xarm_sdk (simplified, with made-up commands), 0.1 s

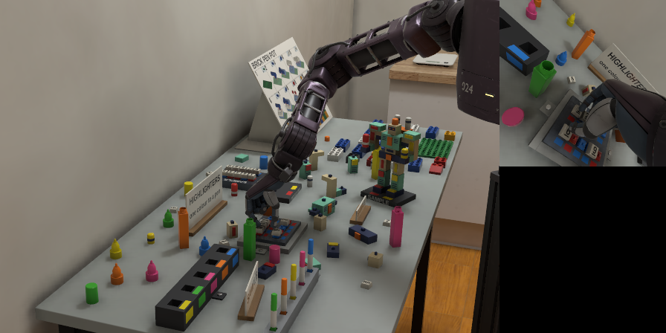R 420 -286 829, -11 13 -99, 69 -70 -17, 13, tips 13 19 105, 13 54 103, 6 37 62, -8 34 55, -18 33 50. Base. Camera 1092 1074 1519, -40 -85 -35, -91 42 1
arm.set_servo_cartesian([419.7, -286.0, 828.5, -170.4, -0.7, 44.3])
arm.set_gripper_position(141)
arm.move_thumb(13.0, 19.3, 104.7)
arm.move_index(13.2, 53.8, 102.9)
arm.move_middle(5.7, 36.8, 61.9)
arm.move_ring(-8.0, 33.6, 55.0)
arm.move_little(-17.6, 32.5, 50.0)
base.move(0.0, 0.0, 0.0)

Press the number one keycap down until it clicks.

arm.set_servo_cartesian([414.4, -283.3, 818.9, -168.7, 0.1, 44.5])
arm.set_gripper_position(195)
arm.move_thumb(12.7, 18.8, 104.8)
arm.move_index(12.2, 65.7, 106.9)
arm.move_middle(5.7, 36.8, 61.7)
arm.move_little(-17.7, 32.9, 49.4)
base.move(-0.2, 0.0, 0.0)
